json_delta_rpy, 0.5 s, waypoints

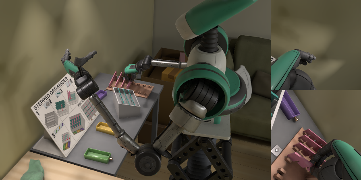R 443 -542 846, 6 -35 -94, 99 -10 10, 0, tips 15 39 124, 24 53 126, 6 53 125, -10 40 62, -21 40 56. L 501 75 1333, -4 -98 17, -99 7 13, 96, tips 15 12 123, 21 -106 124, 4 -106 125, -13 -107 122, -28 -104 102. Base. Camera 41 1158 1920, 18 -82 -55, -98 -22 1

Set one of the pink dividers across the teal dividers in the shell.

{"right": {"position": {"x": -4.3, "y": 19.2, "z": 41.0}, "rotation": {"roll": -0.1, "pitch": 0.0, "yaw": 14.7}, "thumb": {"thumb_x": 1.7, "thumb_y": 17.7, "thumb_z": -7.5}, "index": {"index_x": -2.0, "index_y": -10.0, "index_z": -4.0}, "middle": {"middle_x": -0.8, "middle_y": -8.4, "middle_z": -4.9}, "ring": {"ring_x": 0.1, "ring_y": 1.0, "ring_z": -4.5}, "little": {"little_x": 0.0, "little_y": 0.3, "little_z": -3.2}}, "left": {"position": {"x": -0.1, "y": 0.0, "z": 0.0}}}
